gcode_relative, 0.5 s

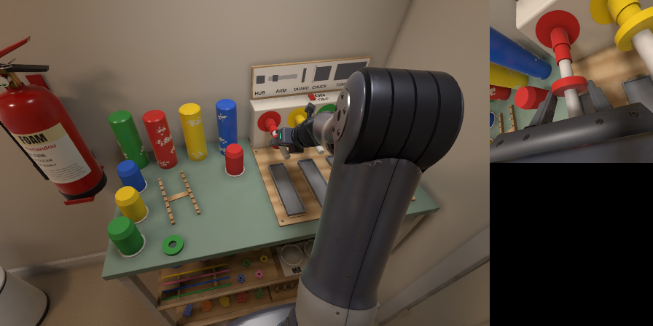R 595 -108 136, 67 20 -71, 2 -97 -25, 54. Base. Head -12 44. Camera 21 136 637, 70 -15 -70, -21 -98 0

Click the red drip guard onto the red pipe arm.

G91 G1 X41.4 Y0.6 Z0.5 A0.0 B0.0 C0.0 S44.8
